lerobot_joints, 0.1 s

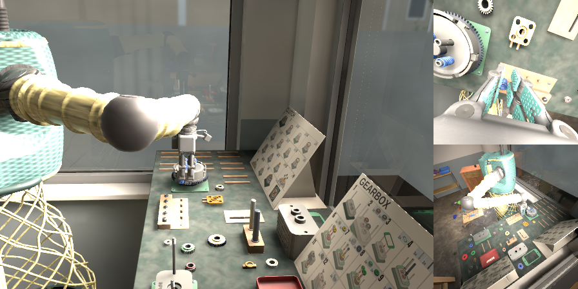R joints 114 80 57 132 -93 -81 79, 510 -379 107, -1 0 -100, -46 -89 0, 16. Torso joints 692. Base. Camera -70 -1436 640, 52 79 -33, 84 -55 3
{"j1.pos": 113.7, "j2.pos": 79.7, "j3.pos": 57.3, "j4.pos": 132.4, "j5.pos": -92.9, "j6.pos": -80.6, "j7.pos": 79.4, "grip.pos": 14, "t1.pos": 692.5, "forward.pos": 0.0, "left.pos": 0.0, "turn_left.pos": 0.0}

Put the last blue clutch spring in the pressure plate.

{"j1.pos": 115.5, "j2.pos": 74.1, "j3.pos": 58.9, "j4.pos": 129.7, "j5.pos": -88.4, "j6.pos": -80.9, "j7.pos": 81.2, "grip.pos": 9, "t1.pos": 692.4, "forward.pos": 0.0, "left.pos": 0.0, "turn_left.pos": 0.0}
